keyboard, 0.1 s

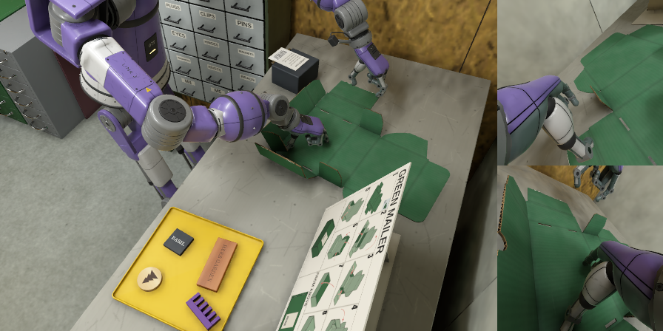R 132 904 816, 4 100 1, 98 -4 21, 79, tips 15 -20 118, 15 105 124, 6 44 74, -10 40 66. L 310 813 948, -4 100 4, -76 -6 64, 43, tips 15 -8 118, 15 -87 120, 6 -44 74, -10 -40 66. Base. Camera 914, -4 77 63, 100 5 0

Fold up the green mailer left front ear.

R> x15 L> a18 r4 w10 k1 e1 l1 z3 index -1 -2 1
